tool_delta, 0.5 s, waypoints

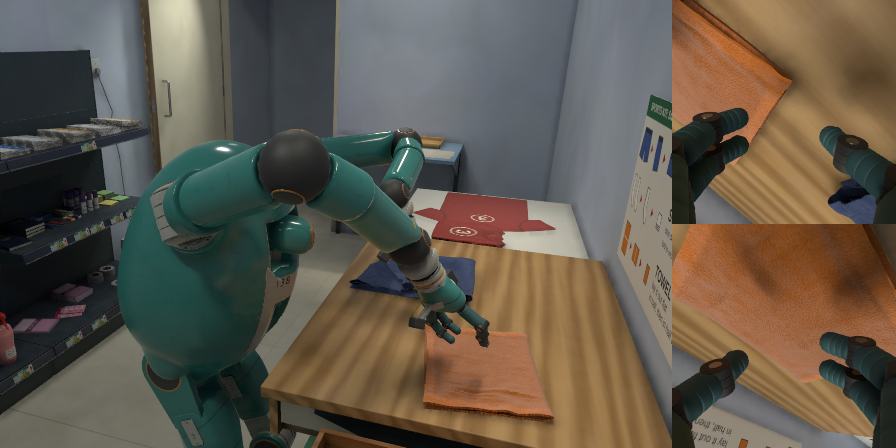R 257 524 888, 54 83 16, -61 25 75, 53, tips 0 -35 145, 12 34 147, -12 34 146. L 219 540 1093, 37 89 -27, -28 39 88, 53, tips 0 36 145, 12 -34 147, -12 -34 147. Base. Camera 1476, 1 33 94, 100 -3 0

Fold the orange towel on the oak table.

R399524594513517562501t500500500i500500500m500500500 L500491529489508537501t500500500i500500500m500500500 B500500500
